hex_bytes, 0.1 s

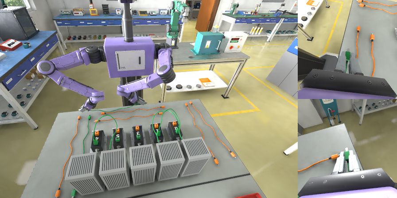R -481 736 703, -73 68 5, 1 -6 100, 15. L -30 732 788, 67 72 19, 21 6 -98, 15. Base. Camera 787, 2 66 75, 100 -2 0

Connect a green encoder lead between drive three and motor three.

8037396DF81E6FE7B1FFF8BA8A77678977AA7FDFFF800800800
